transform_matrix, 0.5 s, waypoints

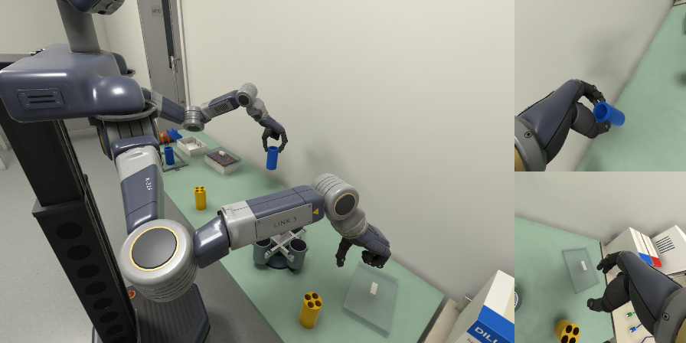R 500 -544 193, 0 0 -100, 94 -34 0, 64, tips 15 7 124, 24 86 126, 6 86 125, -10 40 66, -21 39 59. L 587 -20 238, 0 -1 -100, -94 34 0, 36, tips 14 -21 124, 24 -71 125, 6 -72 125, -10 -43 56, -22 -42 51. Base. Camera 85 -759 657, 43 74 -51, 88 -48 5
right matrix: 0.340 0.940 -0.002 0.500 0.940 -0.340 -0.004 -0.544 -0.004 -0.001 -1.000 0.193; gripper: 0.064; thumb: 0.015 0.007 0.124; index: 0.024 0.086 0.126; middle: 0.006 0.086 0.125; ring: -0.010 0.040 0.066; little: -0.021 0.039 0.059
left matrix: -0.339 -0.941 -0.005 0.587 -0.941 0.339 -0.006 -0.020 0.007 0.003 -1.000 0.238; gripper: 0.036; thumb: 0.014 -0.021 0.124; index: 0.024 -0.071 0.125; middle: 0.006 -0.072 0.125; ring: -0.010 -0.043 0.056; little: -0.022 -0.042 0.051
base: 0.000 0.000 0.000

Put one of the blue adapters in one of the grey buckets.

right matrix: 0.341 0.940 0.000 0.498 0.940 -0.341 0.001 -0.547 0.001 0.000 -1.000 0.192; gripper: 0.065; middle: 0.006 0.087 0.125; ring: -0.010 0.040 0.065
left matrix: -0.339 -0.941 -0.003 0.585 -0.941 0.339 -0.001 -0.024 0.002 0.002 -1.000 0.239; gripper: 0.021; thumb: 0.016 -0.043 0.119; index: 0.022 -0.060 0.123; middle: 0.006 -0.061 0.122; ring: -0.011 -0.043 0.056; little: -0.021 -0.041 0.051
base: -0.051 -0.112 0.001
